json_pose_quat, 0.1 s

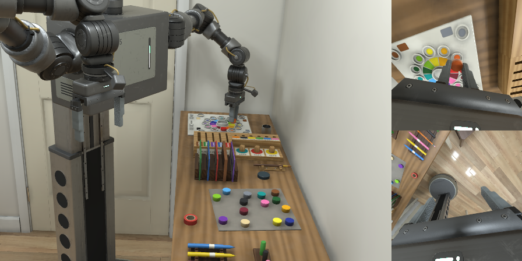R 360 -348 406, 0 0 -100, 0 -100 0, 110. L 117 672 69, 0 -1 -100, 12 -99 1, 26. Base. Camera 1106 -1029 833, -53 75 -39, 80 59 5
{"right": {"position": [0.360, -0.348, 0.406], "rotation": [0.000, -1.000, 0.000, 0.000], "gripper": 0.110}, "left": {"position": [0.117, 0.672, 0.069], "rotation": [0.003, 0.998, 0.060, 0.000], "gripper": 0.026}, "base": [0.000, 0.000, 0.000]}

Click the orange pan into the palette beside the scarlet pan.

{"right": {"position": [0.361, -0.349, 0.406]}, "left": {"position": [0.116, 0.672, 0.053], "rotation": [0.002, 0.998, 0.060, 0.000], "gripper": 0.000}}
